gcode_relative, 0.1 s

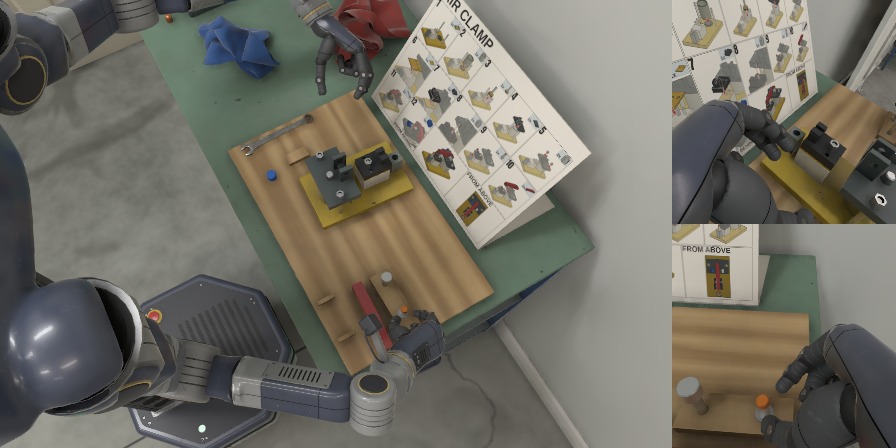R 464 -282 66, 13 56 -82, 97 -23 0, 12, tips 15 28 124, 16 66 125, 7 43 74, -10 41 66, -21 39 60. L 565 148 159, -46 -62 -64, -80 60 0, 53, tips 15 -13 125, 24 -81 126, 7 -81 126, -10 -40 66, -21 -39 59. Base. Camera 267 -411 1049, 16 33 -93, 88 -48 -2

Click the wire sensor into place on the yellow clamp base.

T1 G91 G1 X0.7 Y4.6 Z-5.2 A0.0 B0.0 C0.0 S12.1
T2 G91 G1 X0.0 Y0.0 Z0.0 A0.0 B0.0 C0.0 S53.3
